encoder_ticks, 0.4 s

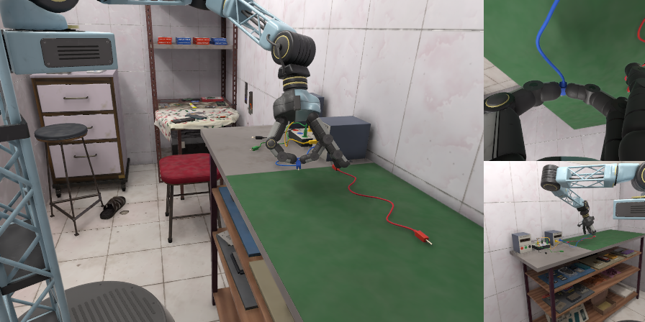R joints -17 85 -69 114 83 47 -46, 482 -425 942, -19 -35 -92, 71 -69 11, 5, tips 0 -17 157, 30 98 176, 0 12 160, -30 102 174. Torso joints 692. Camera -100 -922 1242, 58 72 -37, 78 -62 2
1860,3012,1259,3351,2987,2588,1521,5,0,-17,157,30,98,176,0,12,160,-30,102,174,692

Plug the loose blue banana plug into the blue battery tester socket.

1875,2924,1270,3327,2995,2710,1739,0,0,-6,151,30,98,176,0,-5,150,-30,108,170,693
